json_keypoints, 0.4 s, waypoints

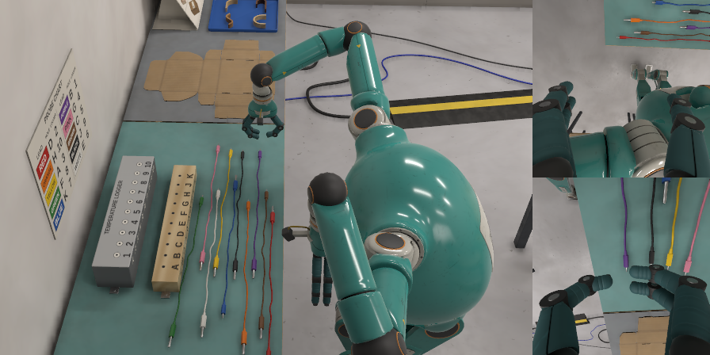R 379 -455 91, 0 0 -100, 100 -1 0, 20, tips 0 -19 130, 12 18 130, -12 18 130. L 224 291 350, 0 0 -100, 0 -100 0, 126, tips 0 75 145, 12 -74 147, -12 -74 147. Base. Camera 305 1176 1449, 3 -73 -69, -100 -4 0
{"right": {"points": [379.9, -455.2, 211.1, 359.2, -454.5, 91.2, 399.7, -454.8, 91.0], "thumb": [0.0, -19.5, 129.7], "index": [11.5, 18.1, 130.5], "middle": [-11.5, 18.1, 130.5]}, "left": {"points": [224.3, 291.3, 469.6, 223.9, 217.7, 350.0, 223.9, 363.8, 349.2], "thumb": [0.0, 75.1, 145.4], "index": [11.5, -74.1, 146.5], "middle": [-11.5, -74.1, 146.5]}, "base": [0.0, 0.0, 0.000]}

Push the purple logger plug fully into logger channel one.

{"right": {"points": [385.2, -454.6, 170.2, 364.6, -455.3, 50.2, 405.7, -454.7, 50.2], "thumb": [0.0, -19.4, 129.8], "index": [11.5, 18.3, 130.6], "middle": [-11.5, 18.3, 130.6]}}
